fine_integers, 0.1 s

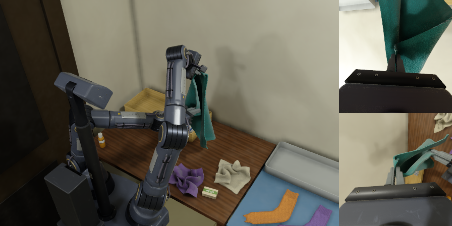R 508 -157 559, 70 0 -71, -71 0 -70, 4. L 467 -172 379, 93 -28 -25, 30 96 1, 3. Base. Camera -607 -828 1376, 62 47 -63, 57 -82 -5
50800,-15722,55884,-17597,17671,-7223,402,46675,-17178,37924,2826,18058,-1990,275,0,0,0

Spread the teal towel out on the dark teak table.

50341,-15249,55805,-17711,17730,-7227,182,46323,-15217,38051,3730,18009,-2301,0,-3,2,1
